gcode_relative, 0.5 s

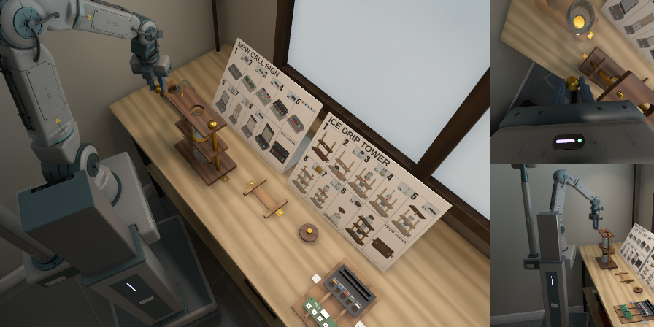R 287 -296 259, 1 -1 -100, -57 -82 0, 26. Base. Camera -584 -202 1095, 49 -23 -84, -43 -90 -1

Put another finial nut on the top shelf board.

G91 G1 X-54.8 Y-45.0 Z59.3 A-0.1 B0.1 C12.4 S19.9
